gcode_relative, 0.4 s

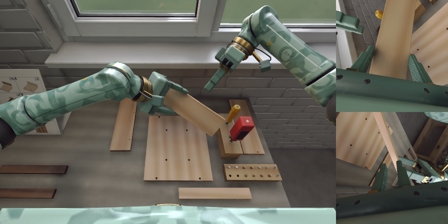R 465 -131 307, -44 58 -69, -65 32 69, 20. L 437 -30 268, 22 -74 -63, -43 50 -75, 72. Base. Head 0 55. Camera 119 0 663, 57 0 -82, 0 -100 0

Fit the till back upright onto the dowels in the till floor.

T1 G91 G1 X4.0 Y15.8 Z2.8 A-2.2 B-2.0 C4.6 S20.2
T2 G91 G1 X0.0 Y0.0 Z0.0 A0.0 B0.0 C0.0 S61.8
